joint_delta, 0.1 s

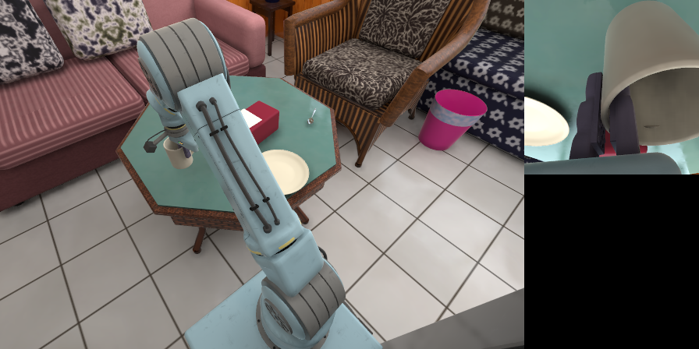R joints -3 37 -9 97 -7 54 47, 594 -27 598, 0 1 -100, 94 34 0, 5. Torso joints 177. Base. Camera 1 137 1160, 51 -40 -76, -62 -78 0

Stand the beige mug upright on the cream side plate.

R524472498535501490476495
